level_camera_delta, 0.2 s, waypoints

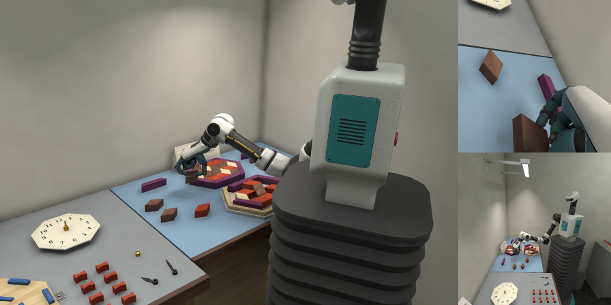R -120 652 1296, -1 100 0, -100 -1 6, 19, tips 17 23 107, 17 69 108, 7 45 63, -10 41 57, -22 41 51. Base. Camera 730, 1 39 92, 100 -2 0

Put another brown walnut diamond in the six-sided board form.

R566501499499490499485t500505498i500494498m500500500r500500500l500500499 B500500500
